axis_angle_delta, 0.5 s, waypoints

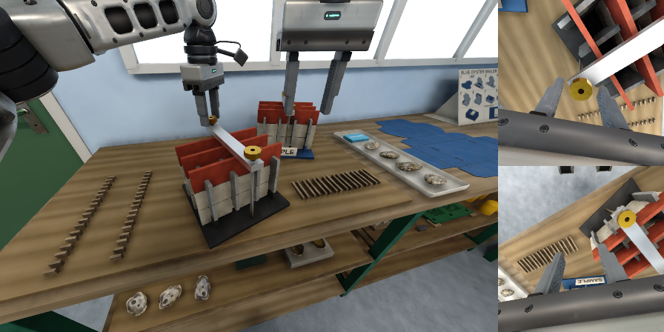R 415 -33 1137, 0 -1 -100, -18 98 -1, 50. L 531 185 1065, 0 0 -100, -99 11 0, 50. Base. Head 10 36. Camera 126 15 1214, 80 14 -58, 17 -99 0

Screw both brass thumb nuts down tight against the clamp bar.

right position: -3.2 8.1 -3.0; rotation: 0.03 0.01 1.00 9.0
left position: 0.0 0.0 0.0; rotation: -0.58 0.07 0.81 0.2
head: -0.1 0.0
